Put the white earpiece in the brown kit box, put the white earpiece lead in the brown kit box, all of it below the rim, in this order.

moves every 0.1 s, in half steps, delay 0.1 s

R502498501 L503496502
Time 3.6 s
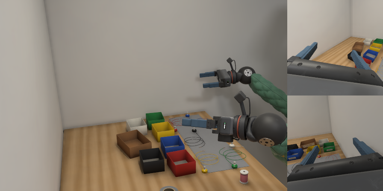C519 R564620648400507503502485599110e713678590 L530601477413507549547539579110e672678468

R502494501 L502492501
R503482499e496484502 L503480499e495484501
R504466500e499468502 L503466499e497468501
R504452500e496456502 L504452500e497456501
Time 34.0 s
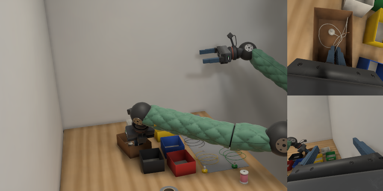C519 R564590648400507503502485599110e713648589 L485666569487587547597500526018e611629500

hold
hold
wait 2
L503482499
L504462498
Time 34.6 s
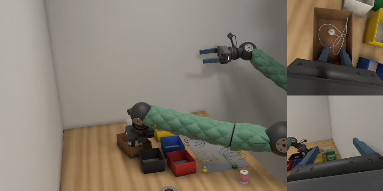C519 R564590648400507503502485599110e713648589 L485665569487587547597500526035e611629500

L503438495
L505420491500500500525
L509408485
L516406477502496501500e492496490
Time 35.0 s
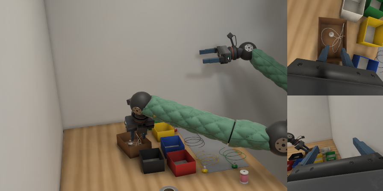C519 R564590648400507503502485599110e713648589 L486653568487587547596500526049e610628500

L526412465508492502500
L535420454512488503500
L536434452512488503500
L532442459511490505500
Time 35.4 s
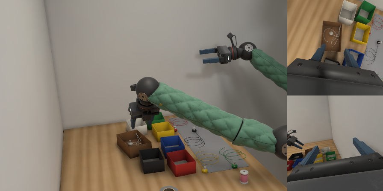C519 R564590648400507503502485599110e713648589 L492634558481584552594500533060e616632496

L523458470508492502500
L516474482504494500500
L508488491
hold
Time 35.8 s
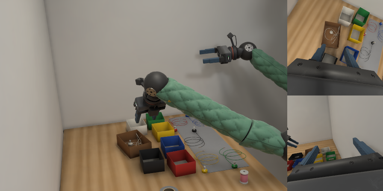C519 R564590648400507503502485599110e713648589 L495629554478581554593500538060e619634495

hold
hold
hold
hold
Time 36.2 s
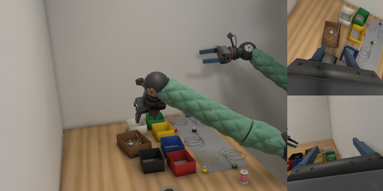C519 R564590648400507503502485599110e713648589 L495629553478581554593500538060e619634495

hold
hold
hold
hold
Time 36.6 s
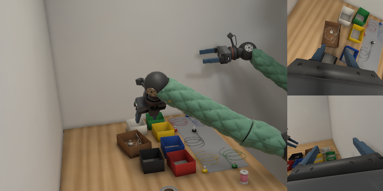C519 R564590648400507503502485599110e713648589 L495629553478581554593500538060e619634495

done
